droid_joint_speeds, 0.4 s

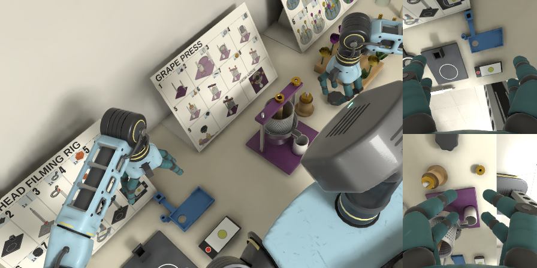R joints 109 82 -102 124 -84 94 35, 382 -320 182, 1 1 -100, -99 -12 -1, 33, tips 19 -25 131, 19 25 131, -19 25 131, -19 -25 131. L joints 118 66 -100 118 -73 98 -38, 401 254 254, 0 0 -100, 0 -100 0, 112, tips 19 66 131, 19 -66 131, -19 -66 131, -19 66 131. Torso joints 654. Base. Camera -52 271 1014, 53 -20 -82, -51 -85 -13

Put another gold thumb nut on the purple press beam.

[-0.40, 0.20, -0.22, 0.08, -0.44, -0.46, -0.95, 0.70, 0.000, 0.000, 0.000, 0.000, 0.000, 0.000, 0.000, 0.000, 0.000, 0.000, 0.000, 0.000, 0.00, 0.00, 0.00, 0.00, 0.00, 0.00, 0.00, 0.00, 0.000, 0.000, 0.000, 0.000, 0.000, 0.000, 0.000, 0.000, 0.000, 0.000, 0.000, 0.000, 0.000, 0.000, 0.000, 0.000]
